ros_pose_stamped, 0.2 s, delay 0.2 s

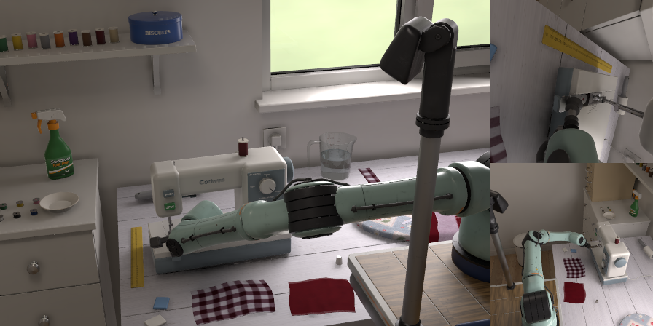R 642 603 77, 57 35 -74, 63 40 67, 40. Camera -718 677 942, 89 -18 -41, -20 -98 -2
pose: {position: {x: 0.6424, y: 0.6031, z: 0.0767}, orientation: {x: 0.451, y: 0.817, z: 0.313, w: 0.176}}
gripper: {position: 0.0400}

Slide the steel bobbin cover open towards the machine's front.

pose: {position: {x: 0.6386, y: 0.6025, z: 0.0869}, orientation: {x: 0.451, y: 0.817, z: 0.313, w: 0.175}}
